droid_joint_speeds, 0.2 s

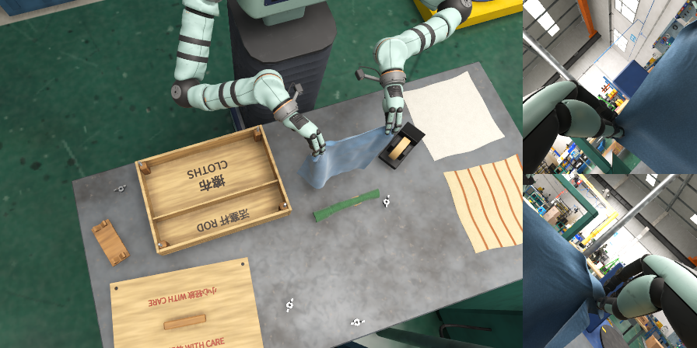R joints 39 35 -25 120 35 -73 56, 543 -103 1149, 59 21 -78, 72 29 63, 0, tips 13 38 103, 18 50 104, 3 39 104. L joints 53 51 -51 122 22 -75 93, 544 102 1143, 65 -16 -74, -72 18 -67, 0, tips 12 -35 106, 19 -43 106, 2 -40 106. Torso joints 337. Base. Camera 848 -361 2091, -29 10 -95, 31 95 1

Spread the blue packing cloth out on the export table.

[0.21, 0.40, -0.07, -0.36, 0.89, 0.56, -0.62, 1.00, 0.000, 0.000, 0.000, 0.000, 0.000, 0.000, 0.000, 0.000, 0.000, 0.08, -0.02, -0.01, -0.15, 0.23, -0.04, -0.06, 1.00, 0.000, 0.000, 0.000, 0.000, 0.000, 0.000, 0.000, 0.000, 0.000, 0.000, 0.000, 0.000, 0.00]
